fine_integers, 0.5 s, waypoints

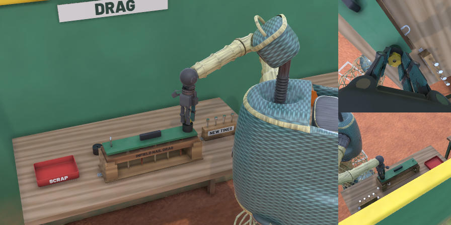R 487 -379 980, 0 0 -100, -29 -96 0, 31. Camera 27 1431 2116, 25 -82 -51, -96 -29 0
48734,-37857,97999,-31034,4592,12,3144

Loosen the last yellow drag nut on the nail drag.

48729,-37810,97867,-31223,-3025,39,4361
